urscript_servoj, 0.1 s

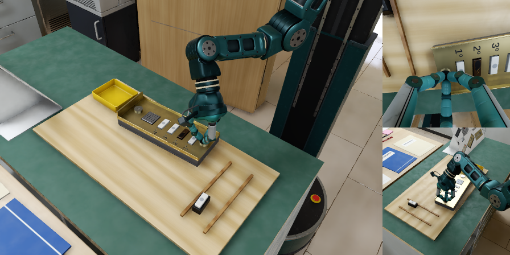R joints 25 18 81 39 -90 103, 485 -112 924, -1 -1 -100, -56 -83 1, 6, tips 0 -12 153, 10 6 153, -10 6 153. Torso joints 834. Base. Camera 1028 234 1591, -58 -42 -70, -62 78 4
servoj([0.4294, 0.3075, 1.4059, 0.6739, -1.5716, 1.7910])
rq_move(244)
set_thumb([0.000, -0.012, 0.153])
set_index([0.010, 0.006, 0.153])
set_middle([-0.010, 0.006, 0.153])
set_torso([0.834])
set_base([0.000, 0.000, 0.0000])

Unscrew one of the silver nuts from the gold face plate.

servoj([0.3829, 0.2065, 1.5849, 0.4927, -1.3066, 2.3149])
rq_move(240)
set_thumb([0.000, -0.013, 0.153])
set_index([0.010, 0.007, 0.153])
set_middle([-0.011, 0.007, 0.153])
set_base([0.000, 0.000, -0.0001])
